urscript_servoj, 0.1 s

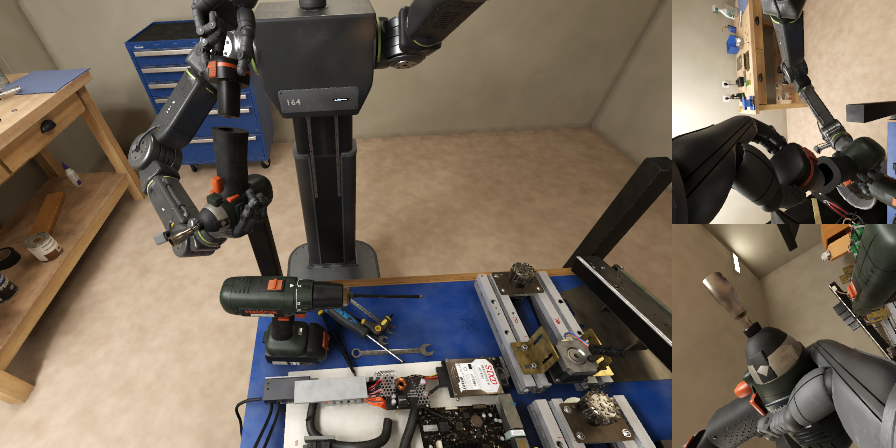R joints 30 45 -49 94 16 57 -160, 491 -135 369, -19 36 91, 62 77 -18, 48, tips 12 7 106, 17 79 107, 3 56 106, -11 66 102, -23 68 92. L joints 126 15 -85 95 117 -61 -49, 422 -118 536, 60 -12 -79, 47 85 23, 40, tips 12 -13 104, 19 -65 105, 5 -65 105, -8 -36 47, -18 -35 43. Torso joints 801. Camera 906 22 699, -71 0 -71, 4 100 -4
servoj([0.5231, 0.7898, -0.8513, 1.6334, 0.2741, 0.9882, -2.7958]) # right
rq_move(103) # right
set_thumb([0.012, 0.007, 0.106]) # right
set_index([0.017, 0.079, 0.107]) # right
set_middle([0.003, 0.056, 0.106]) # right
set_ring([-0.011, 0.066, 0.102]) # right
set_little([-0.023, 0.068, 0.092]) # right
servoj([2.2008, 0.2608, -1.4913, 1.6578, 2.0430, -1.0620, -0.8496]) # left
rq_move(130) # left
set_thumb([0.012, -0.013, 0.104]) # left
set_index([0.019, -0.065, 0.105]) # left
set_middle([0.005, -0.065, 0.105]) # left
set_ring([-0.008, -0.036, 0.047]) # left
set_little([-0.018, -0.035, 0.043]) # left
set_torso([0.801])

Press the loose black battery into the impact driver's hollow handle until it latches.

servoj([0.5241, 0.7927, -0.8505, 1.6417, 0.2744, 0.9806, -2.7959]) # right
rq_move(151) # right
set_thumb([0.016, 0.037, 0.103]) # right
set_index([0.017, 0.070, 0.108]) # right
set_middle([0.004, 0.047, 0.103]) # right
set_ring([-0.011, 0.067, 0.102]) # right
set_little([-0.023, 0.067, 0.093]) # right
servoj([2.1966, 0.2786, -1.5049, 1.7083, 1.9967, -1.0201, -0.8365]) # left
rq_move(176) # left
set_thumb([0.015, -0.054, 0.089]) # left
set_index([0.018, -0.044, 0.100]) # left
set_middle([0.004, -0.043, 0.097]) # left
set_little([-0.018, -0.034, 0.044]) # left
